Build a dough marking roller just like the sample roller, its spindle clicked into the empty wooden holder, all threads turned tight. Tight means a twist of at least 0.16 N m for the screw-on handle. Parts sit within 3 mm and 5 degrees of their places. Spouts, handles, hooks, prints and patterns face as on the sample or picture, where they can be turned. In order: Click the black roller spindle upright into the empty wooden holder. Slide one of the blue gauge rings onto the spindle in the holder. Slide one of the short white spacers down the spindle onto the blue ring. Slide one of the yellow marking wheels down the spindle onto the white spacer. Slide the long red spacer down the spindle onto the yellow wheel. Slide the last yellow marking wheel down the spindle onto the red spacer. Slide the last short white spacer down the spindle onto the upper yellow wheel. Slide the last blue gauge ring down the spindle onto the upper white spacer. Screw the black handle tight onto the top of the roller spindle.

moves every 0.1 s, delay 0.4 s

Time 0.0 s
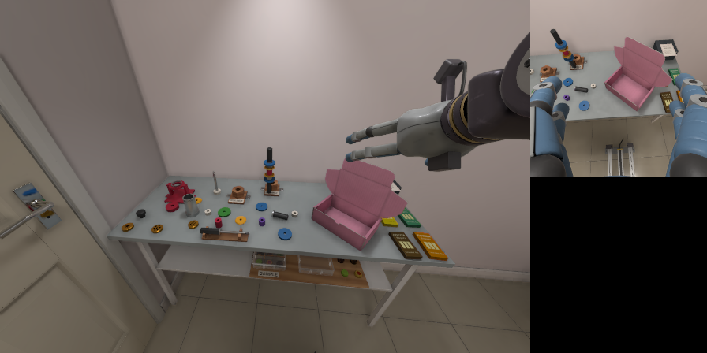C532 R558534336512558581599500485126t518426647i518574647m482574647r482426647e537486193

hold
B505500500
B516500500
B532500500
B547500500
B556500500
B559500500
B557500500
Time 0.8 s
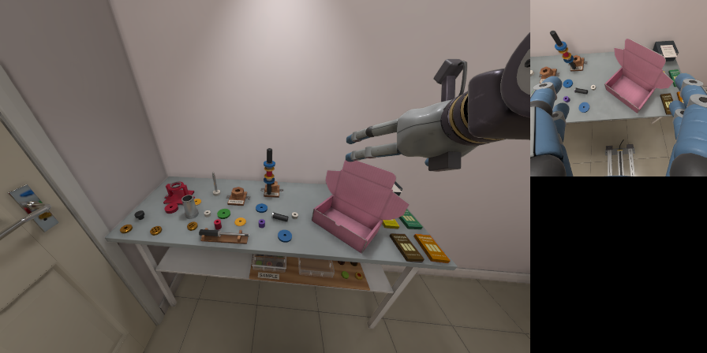C532 R558534336512558581599500485126t518426647i518574647m482574647r482426647e537486193

B549500500
B536500500
B520500500
hold
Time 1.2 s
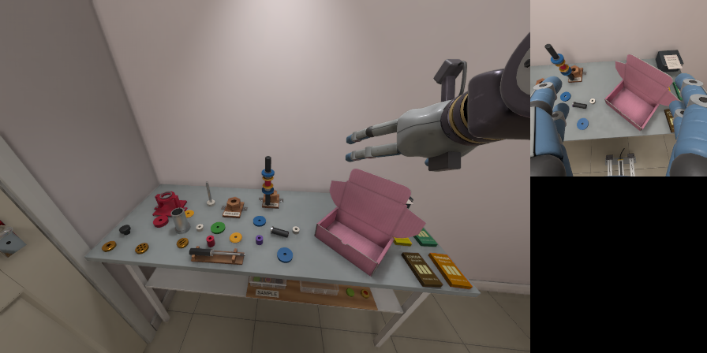C532 R558534336512558581599500485126t518426647i518574647m482574647r482426647e537486193

hold
hold
hold
hold
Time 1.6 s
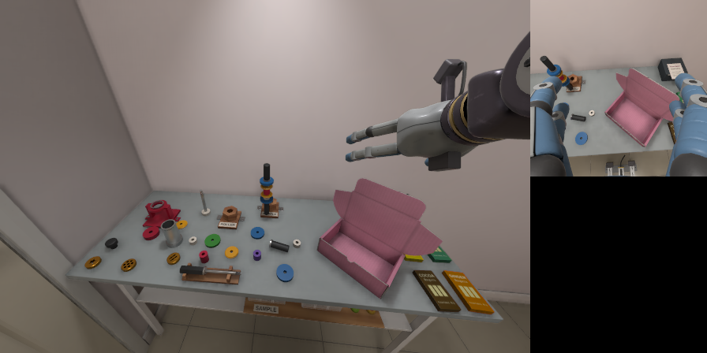C532 R558534336512558581599500485126t518426647i518574647m482574647r482426647e537485193

hold
R496502501500499502500t500503500i500497500m500497500r500503500
R491504503500499505500t500507500i500493500m500493500r500507500
R484507505501498509500t500510500i500490500m500490500r500510500
R477510507502497512500t500511500i500490500m500490500r500510500
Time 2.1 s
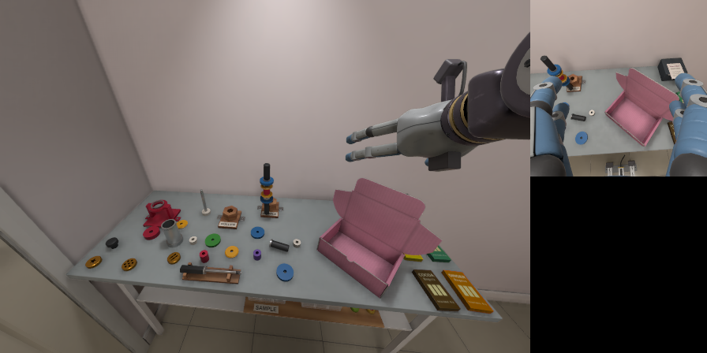C532 R558534336512558581599500485126t518426647i518574647m482574647r482426647e537486193

R469513509502497516500t500509500i500490500m500490500r500510500
R464516512501497520500t500507500i500489500m500489500r500511500
R461520512499499522500t500505500i500489500m500489500r500511500
R459523512498501523500t500505500i500489500m500489500r500511500
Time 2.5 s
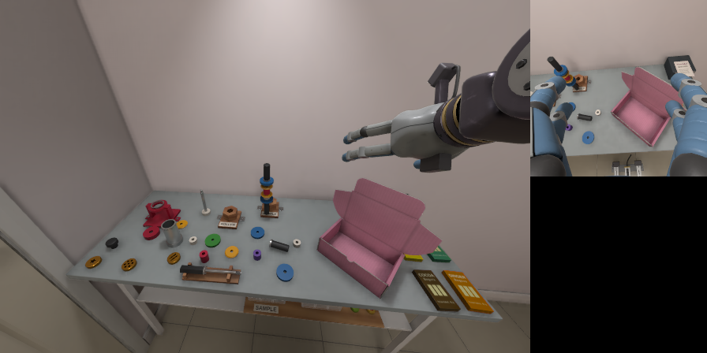C532 R553536338505558581599509487115t518435647i518565647m482565647r482435647e538485195

R457528510495504523500t500506500i500489500m500489500r500511500
R457533509492506523500t500507500i500489500m500489500r500511500
R456535507489508521500t500508500i500489500m500489500r500511500
R457537505487509520500t500508500i500490500m500490500r500510500
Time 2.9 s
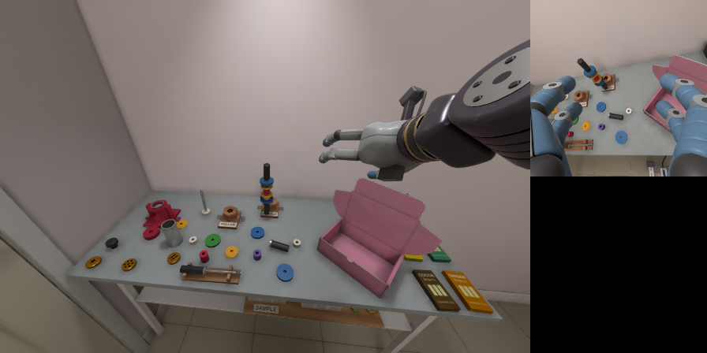C532 R538543343488556582593536489093t518444647i518553647m482553647r482447647e544481202

R458538503487510518500t500509500i500495500m500495500r500505500
R459540500486511516500t500509500i500496500m500496500r500504500
R459540497486511513500t500509500
R459539495486511512500t500504500
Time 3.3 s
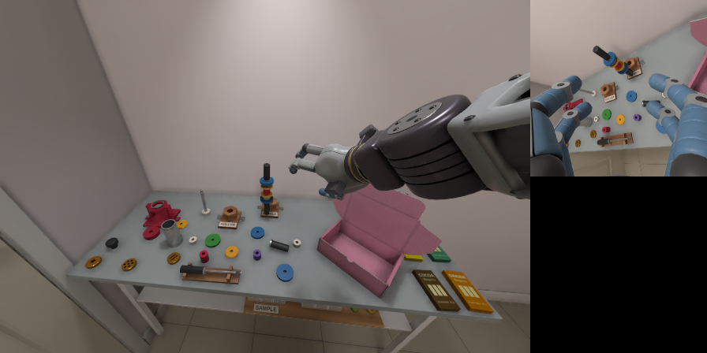C532 R520557347477560577576560475072t518452647i518540647m482540647r482460647e550475219

R459538493488511510500t500502499i500496499m500496499r500505499
R459538491489511508500t500501500i500500499m500500499r500500499
R458538490490511507500
R458538489490512506500t500501500i500502500m500502500r500498500
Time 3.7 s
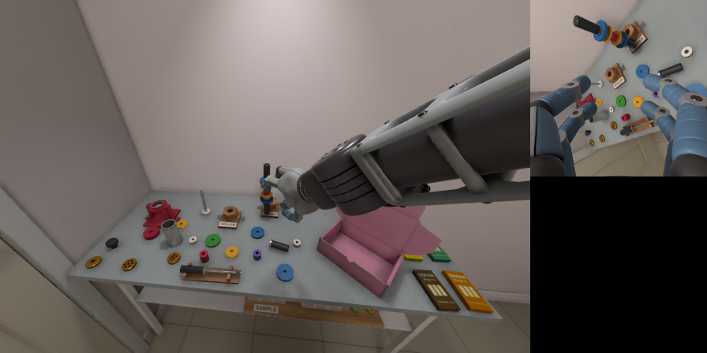C532 R503574346475569568556568452057t518463647i518535647m482535647r482465647e547472239

R458538489490512504500
R458537489490513502500
R458537490491514501500
R460536490491515500500
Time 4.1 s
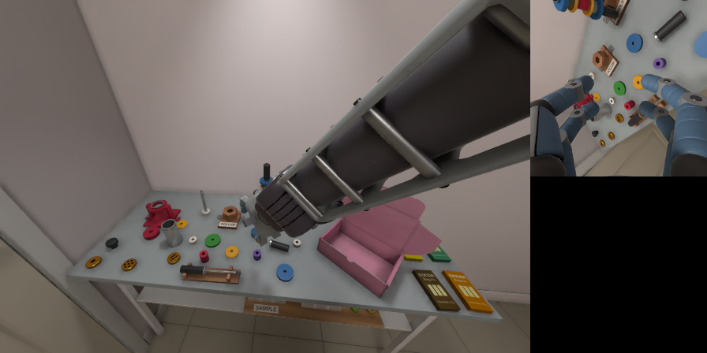C532 R488588343476575561540565435054t518464647i518534646m482534646r482466646e539472252

R462534490490515499500
R463533491490516498500
R466532492489516499500
R469531494489515499500
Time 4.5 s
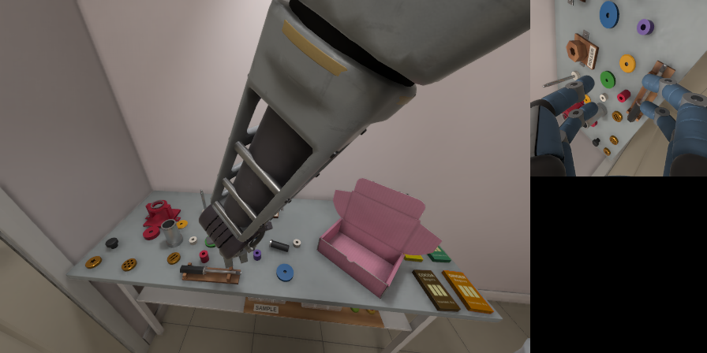C532 R469606338486583553522555419055t518465647i518535646m482535646r482465646e516478269

R477528497491512500500
R483525499493509500500
R491518501496505501500
R496512502
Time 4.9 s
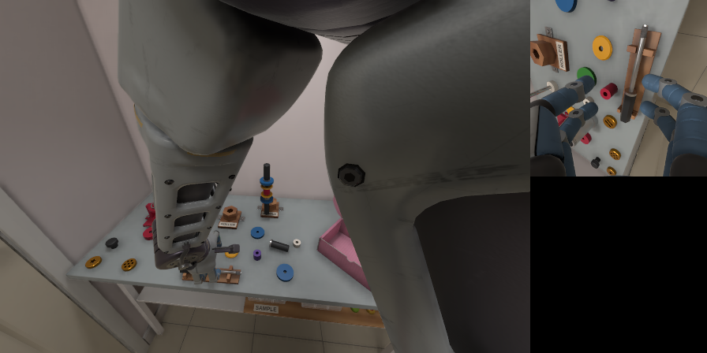C532 R454620335499591542503542409055t518465647i518535646m482535646r482465646e498488277

hold
R500501501500500500500
R500500500
hold
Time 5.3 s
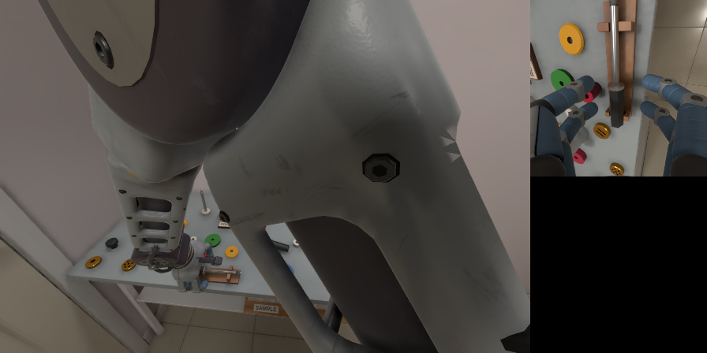C532 R448629334503594534493534406055t518465647i518535646m482535646r482465646e491494282

Rt500502500i500499500m500499500r500501500
R500503502t500505500i500495500m500495500r500505500
R500506505t500509500i500492500m500492500r500508500
R500511508t500510500i500489500m500489500r500511500
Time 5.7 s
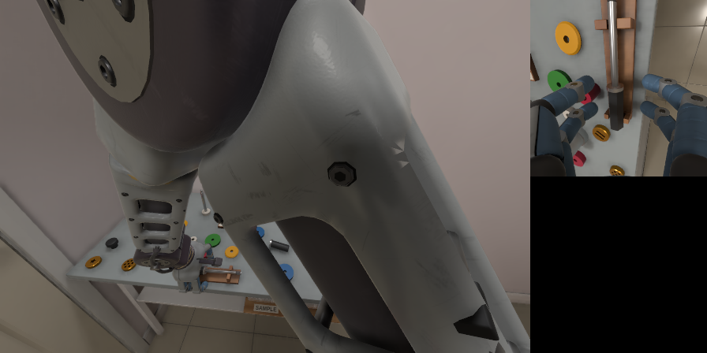C532 R448630335503594534493534406055t518465647i518535646m482535646r482465646e490494282

R500514509t500509498i500487497m500487497r500513497
R500512507t500501500i500500501m500500501r500500501
R500508504t500501501i500500501m500500501r500500501
Rt500505499i500494499m500494499r500506499
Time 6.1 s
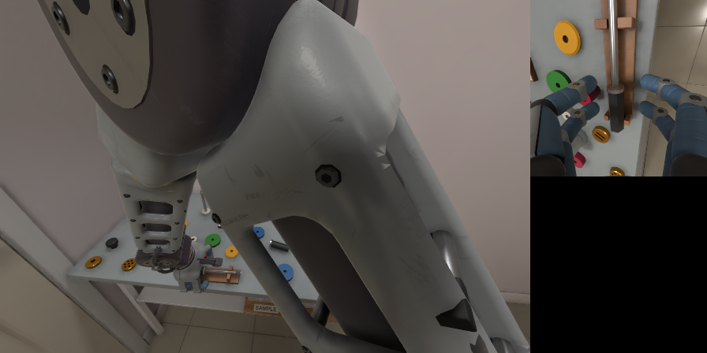C532 R448631335503594534493534406047t518469647i518532646m482532646r482468646e490495283

Rt500519494i500473490m500473490r500527490
Rt500499500i500499500m500500501r500501500
Rt500494502m500506502r500494502
Ri500515505m500508503r500492503
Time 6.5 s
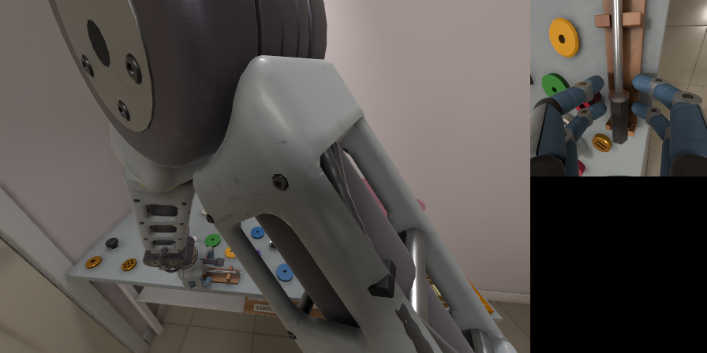C532 R448636338503594534493534406034t518476647i518525647m482525646r482475647e487498286

Ri500508502m500505501r500495501
Rt500508500i500494500m500485497r500516496
Ri500490500m500482494r500517496
Ri500490500r500516496
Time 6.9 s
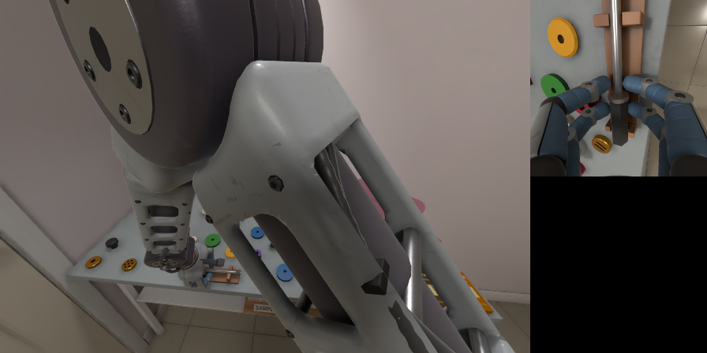C532 R448636338503594534493534406025t518478646i518519646m482521646r482479646e487498287

Ri500495500r500516494
Ri500499500r500518493
hold
hold
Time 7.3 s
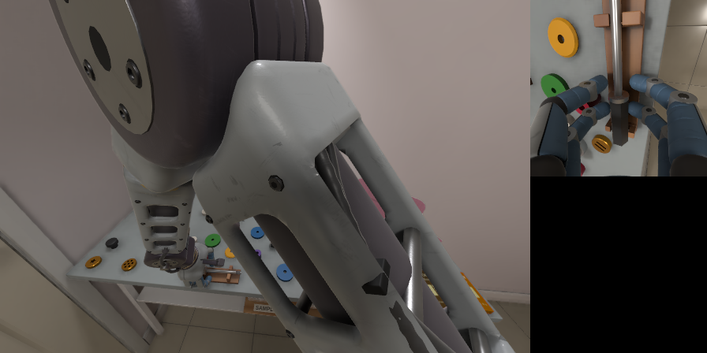C532 R448636338503594534493534406017t518484647i518517647m482517646r482483646e487498286

hold
hold
hold
R500496500
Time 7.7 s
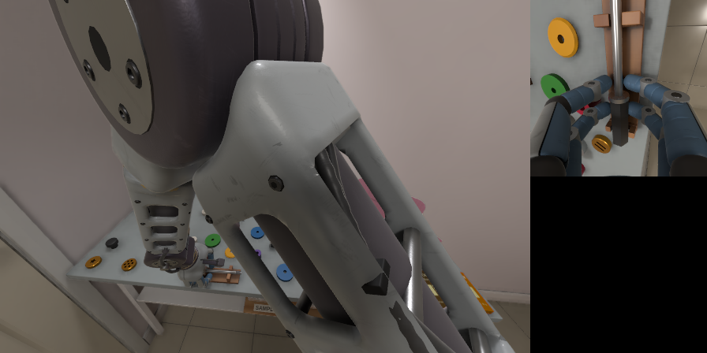C532 R448636338503594534493534406013t518485646i518514647m482517645r482484646e487498286

R500490500
R500483502501499499500
R500478504502496497500
R501477507505491494500
R501479511507487491500
R502485515510483487500
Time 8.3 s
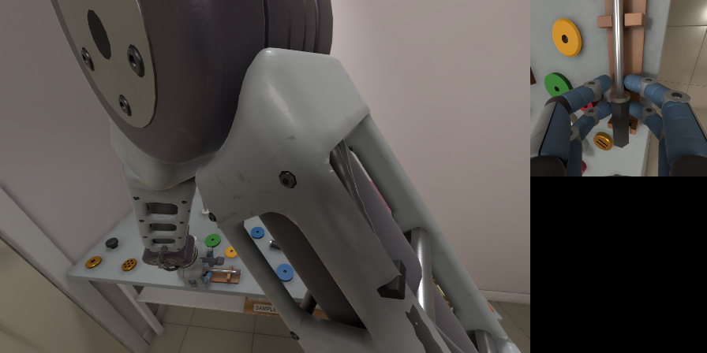C532 R448633339503594535493535406013t518485646i518514647m482518645r482485646e489496285

R502489518512480485500
R502491519513478483500
R503491519514478483500
R503492519514478483500
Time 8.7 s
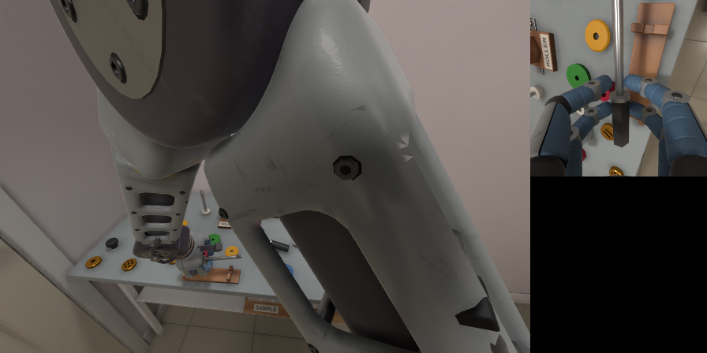C532 R449624343508589544514543411013t518485646i518514647m482518645r482485646e491494282

R504492519514479483500
R504492519514479483500
R504491520515479484500
R504492521515478484500
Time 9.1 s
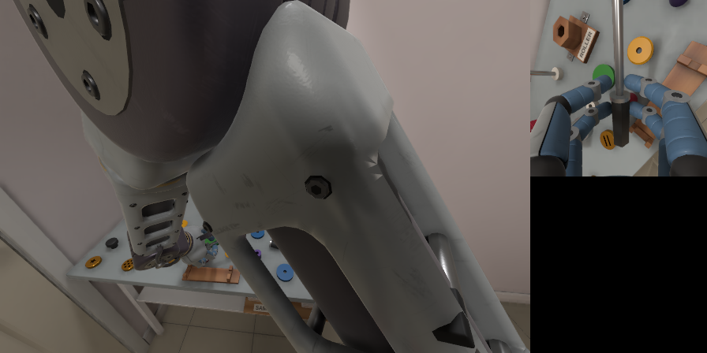C532 R450621352511577563551550430013t518485646i518514647m482518645r482485646e488495282

R504491522515478485500
R505491524515478486500
R506490525515478486500
R506490527516477487500
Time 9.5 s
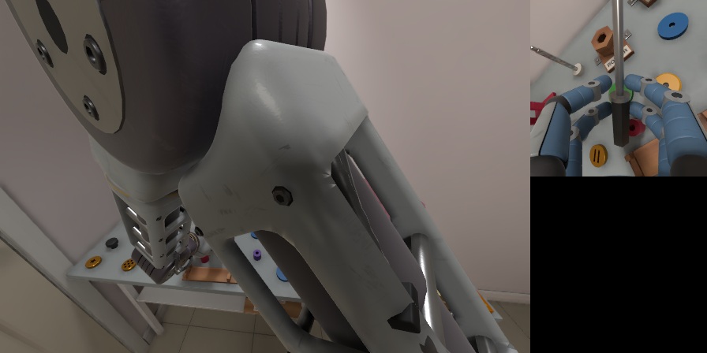C532 R452617360506560580580545460013t518485646i518514647m482518645r482485646e487498284

R506489528516477489500
R506489529516477491500
R506488530515477493500
R506491531515477495500
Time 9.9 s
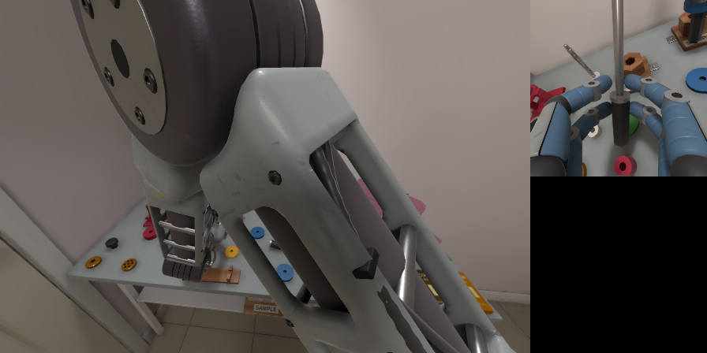C532 R454612371490542590595532496013t518485646i518514647m482518645r482485646e489500291

R507495531515477496500
R507501532515478498500
R507505533515479499500
R506508532514482500500
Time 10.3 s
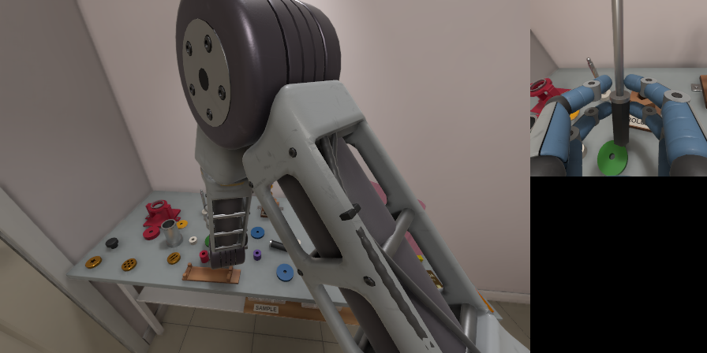C532 R456607384464524590593518532013t518485646i518514647m482518645r482485646e497503304

R506508527512484501500
R504507519509488501500
R503505512506492501500
R501502506
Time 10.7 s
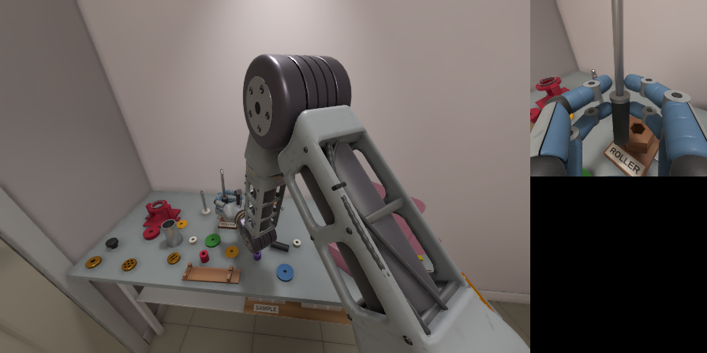C532 R458608396440508580580506560013t518485646i518514647m482518645r482485646e507513321

hold
hold
hold
R500500500501498500500
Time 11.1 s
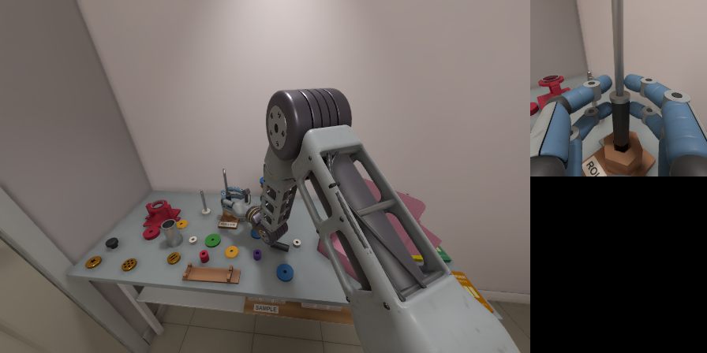C532 R459611402431500572572500569013t518485646i518514647m482518645r482485646e513521329

R501501499501496501500
R502504499501495501500
R501506499500496501500
R500509500500497500500
R500510500
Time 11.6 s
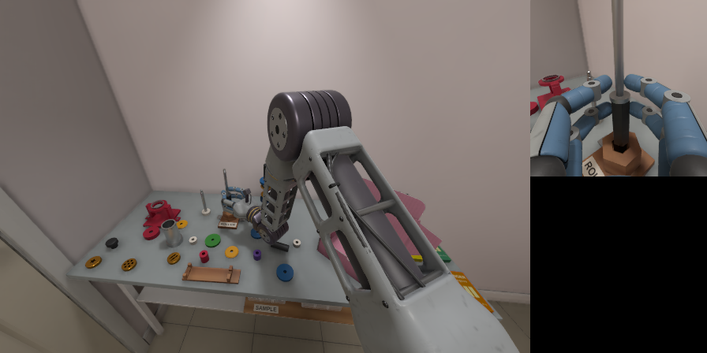C532 R459610402429499571571500571013t518485646i518514647m482518645r482485646e514522330

R500513500499500498500
R500515500497500497500
R499515500496500496500
R500514501496500496500
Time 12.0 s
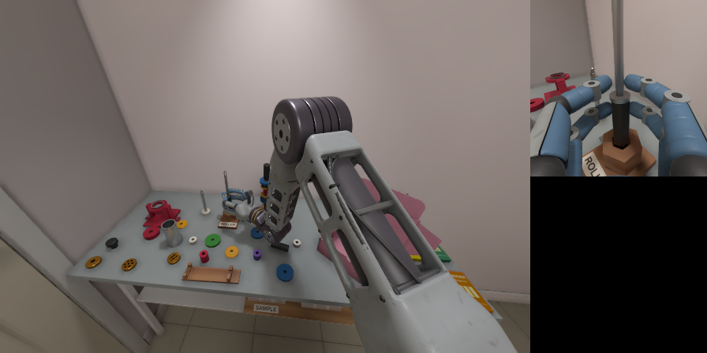C532 R459613402426499567567500574013t518485646i518514647m482518645r482485646e515525333

R500512500497500497500
R500511500
R500511499
R500512500
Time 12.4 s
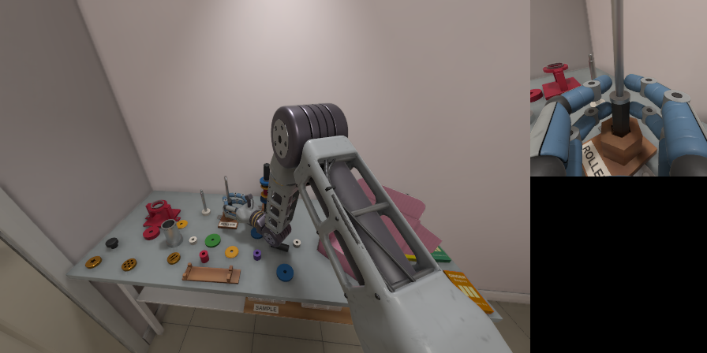C532 R459620402426504567567500574013t518485646i518514647m482518645r482485646e514527334

R500510500
R500509500
hold
hold
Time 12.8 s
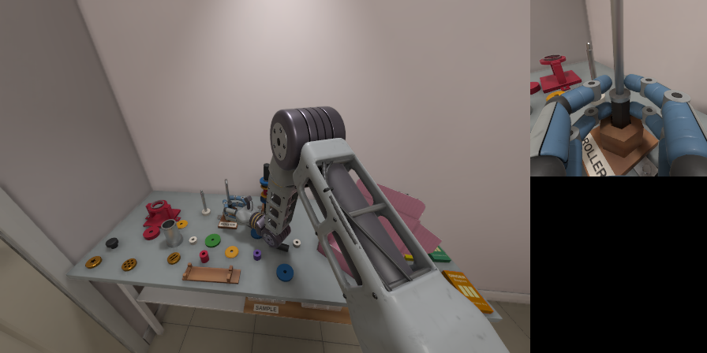C532 R459623402426506567567500574013t518485646i518514647m482518646r482485646e514529335

Ri500500499
hold
Rm500490497r500512496
R501505500i500500501m500496499r500504499
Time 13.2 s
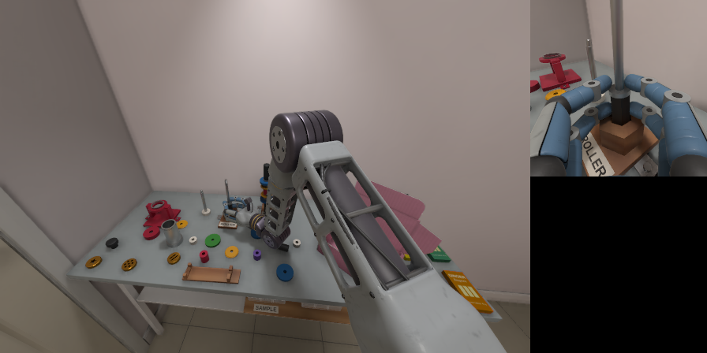C532 R459624402426506567567500574014t519485646i518515646m482518646r482485645e514530335

R500502500m500501500r500499500
R500501500t500499500i500501501
R500499500t500498500i500502500m500501500
R503498497m500501500r500499500
R507497494t500496500i500505500m500503500r500497500
R513496488499501499500t500492500i500510500m500508500r500493500
R519495484498502497500t500490500i500511500m500511500r500490501
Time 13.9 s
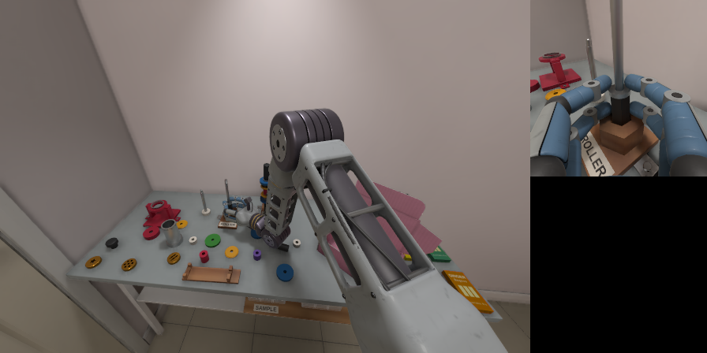C532 R459623402426507567567500574015t519484647i518515647m482520646r482483646e514529335

R523495482495504493500t500488500i500512500m500513501r500488501
R523498483491507489500t500489500i500512500m500512501r500487501
R522500484486510485500t500488500i500512500m500512501r500487500
R521503486482513482500t500489500i500512500m500512500r500487500
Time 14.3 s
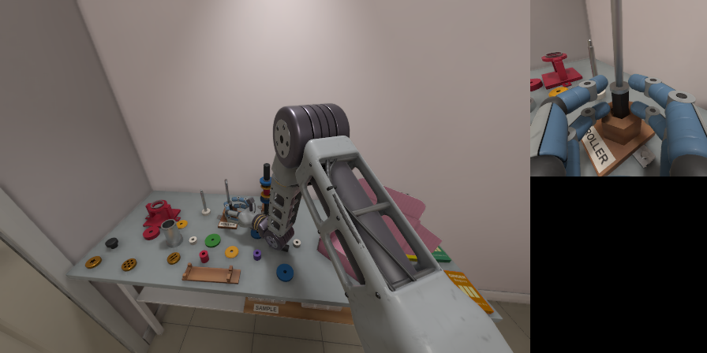C532 R464622397427509568568500573031t519477647i518523647m482526646r482478646e516525333

R521504487479514481500t500488500i500512500m500512500r500487500
R522506488478515482500t500489500i500512500m500512500r500487500
R522507489477515485500t500488500i500512500m500512500r500488500
R521509489478515487500i500509500r500491500
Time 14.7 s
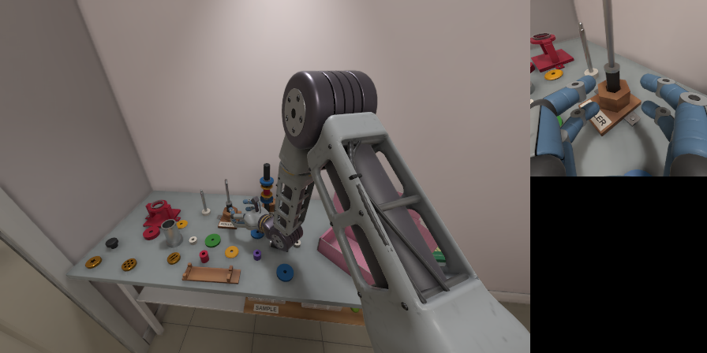C532 R474623391441535573577499564058t519463647i518537647m482540647r482463647e518510323

R517511491481512491500
R512512493485509494500t500498500m500501500
R507512497491506497500m500499500
R503509498496503498500m500498500
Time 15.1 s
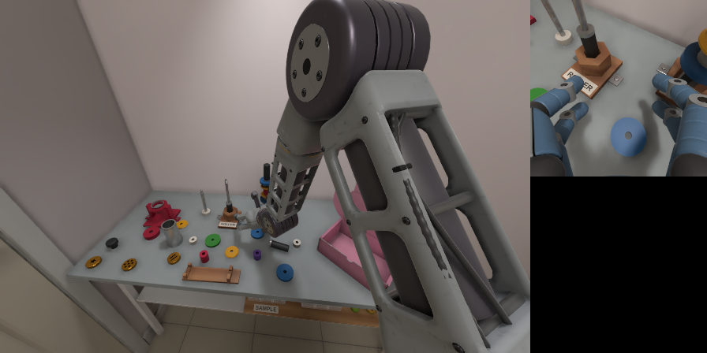C532 R483627386466567566588498547085t519449647i518550647m482554647r482449647e518498310

R501506499
hold
hold
hold
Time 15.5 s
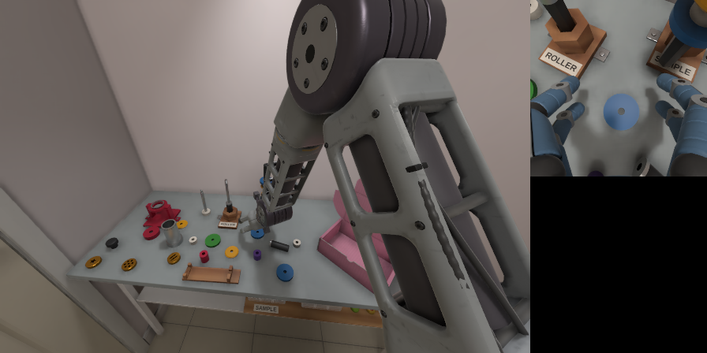C532 R487631384476578558592500538089t519447647i518552647m482555647r482447647e518498310

R501503500t500503500i500498500m500498500r500502500
R502506500t500507500i500495500m500494500r500506500
R502510500499501500500t500510500i500491500m500491500r500509500
R502512499t500510500i500490500m500489500r500511500
R501511499i500489500m500489500r500511500
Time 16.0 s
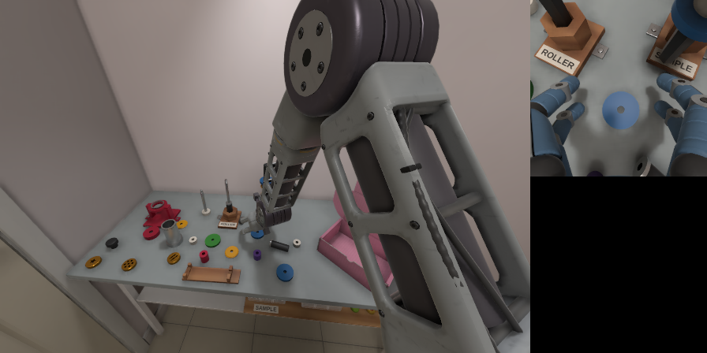C532 R487632384476578558592500538089t519448647i518552647m482554647r482447647e517498310

R501507500t500504500i500489500m500489500r500511500
Rt500504500i500489500m500489500r500512500
R500501500t500506500i500488500m500488500r500512500
Rt500508500i500488500m500488500r500512500
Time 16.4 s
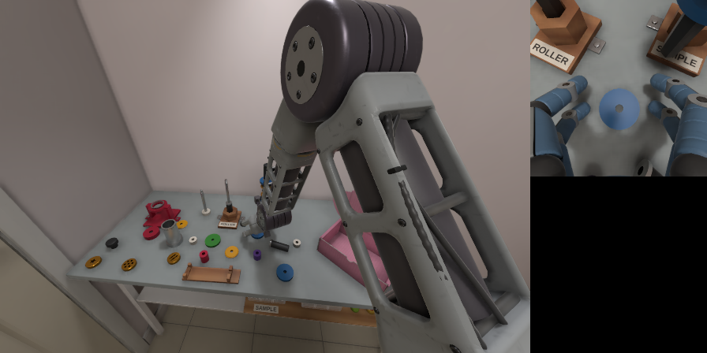C532 R488637383477578558593500538067t519459647i518542647m482543647r482458647e516501313

Rt500510499i500494499m500500499r500500499
Rt500511500i500494499m500500499r500500499
Rt500501500m500496499r500505499
Rt500501499i500492498m500490498r500511498
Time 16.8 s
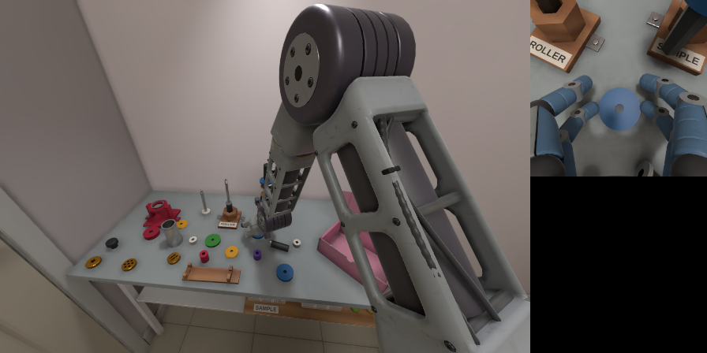C532 R488637384477578558593500538048t519465647i518529647m482534648r482467648e516501313

R500500500t500500499i500492498m500488498r500512498
R500496500r500512498
R499490501
R496478502501499501500
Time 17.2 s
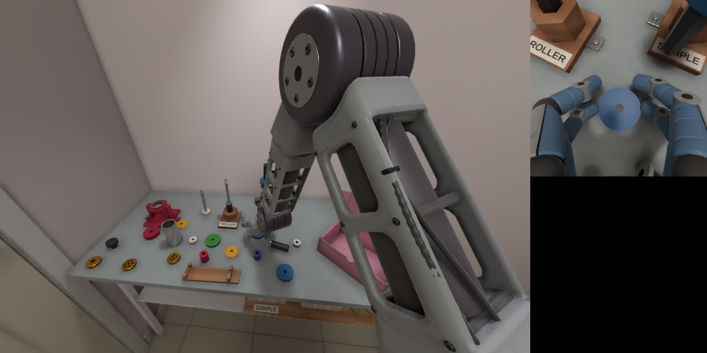C532 R488637384477578558593500538036t519471647i518523646m482535647r482467647e516501313

R493467504
R489455505501498500500
R485448508501498500500
R482443509501498501500
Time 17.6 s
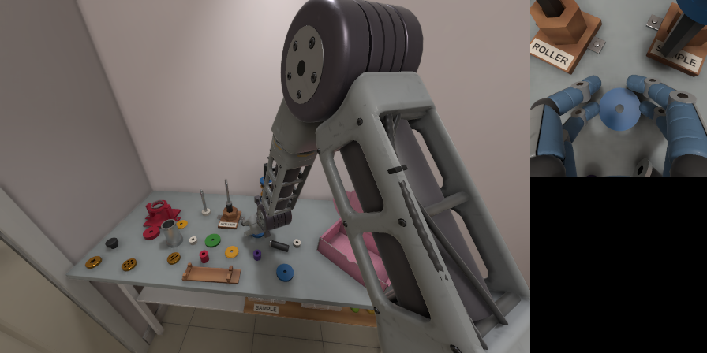C532 R487633384476578558593500538028t519473646i518517645m482534647r482468647e517499311

R481442510501498501500
R480442510501497500500
R479444510501497500500
R477451511501497500500
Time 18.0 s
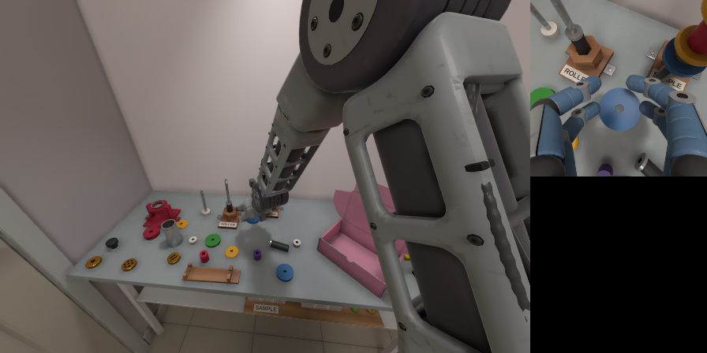C532 R482613387474577558592500540028t519473646i518517645m482534647r482468647e521489298

R475461512500497500500
R474476513499497500500
R476488512498497500500
R482497510498498499500
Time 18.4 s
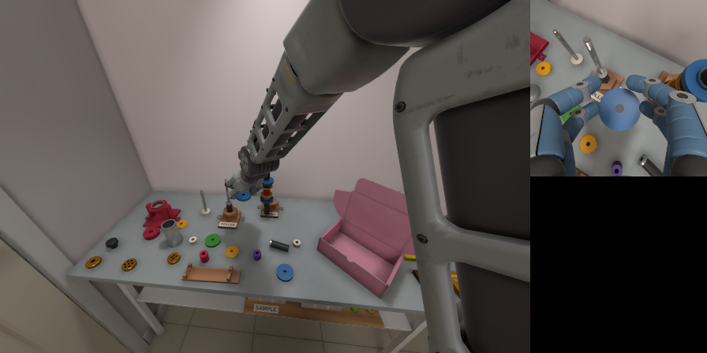C532 R473590391472576558590500544028t519473646i518517645m482534647r482468647e523483288

R488500506
R493501503
hold
hold
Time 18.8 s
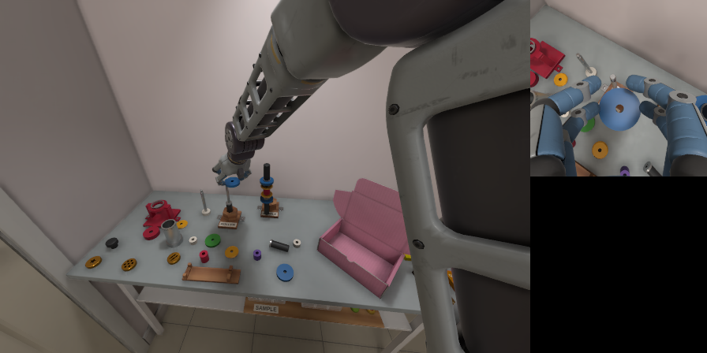C532 R465583395470577556588500547028t519473646i518517645m482534647r482468647e521484289

hold
hold
hold
hold
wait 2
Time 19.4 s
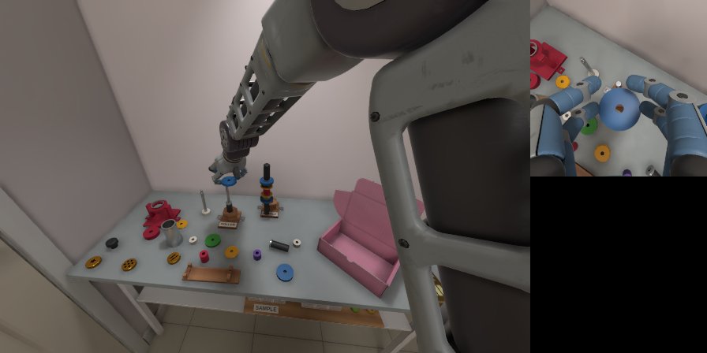C532 R462583396470578555588500547028t519473646i518517645m482534647r482468647e519485291

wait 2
R498500504
R496500508
R492501514499499500500
R490501517
R490502517
R492504512
R496507506
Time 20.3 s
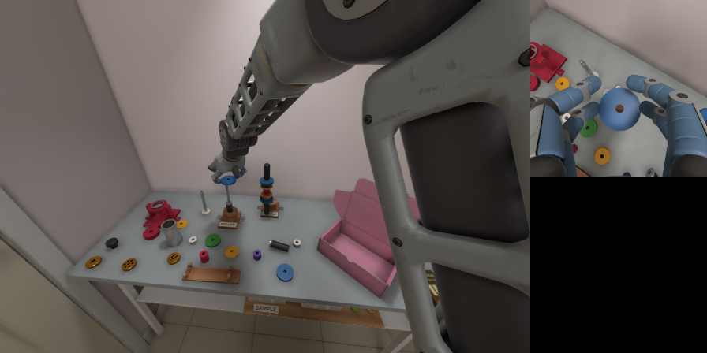C532 R461583399470578555588500548028t519473646i518517645m482534647r482468647e518487293

R498510502
R500516500
R500524500
R501532500
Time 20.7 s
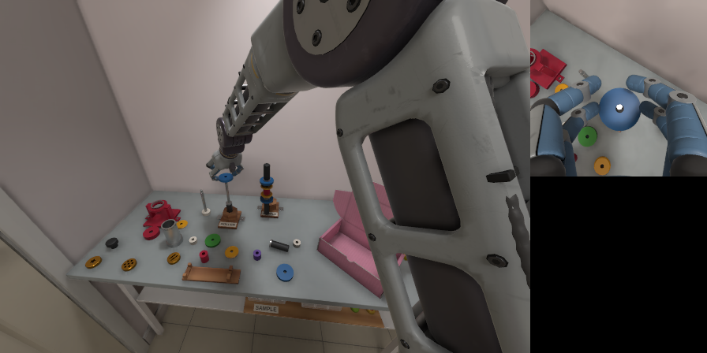C532 R457585405470578554588500548028t519473646i518517645m482534647r482468647e515490298

R500536500
R500538500
R500537499
R501533499
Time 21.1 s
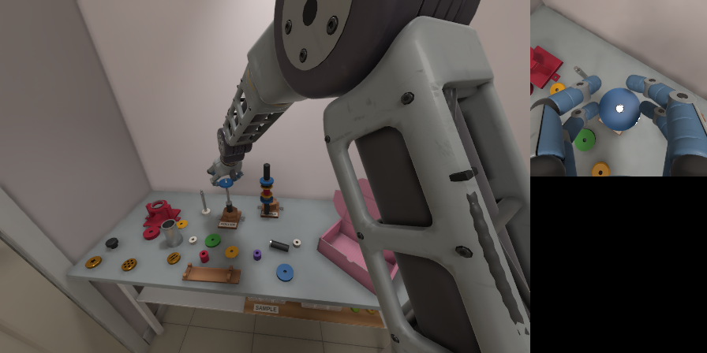C532 R457594405470578554588500548028t519473646i518517645m482534647r482468647e514493302

R500526500
R500517500
R500510500
hold
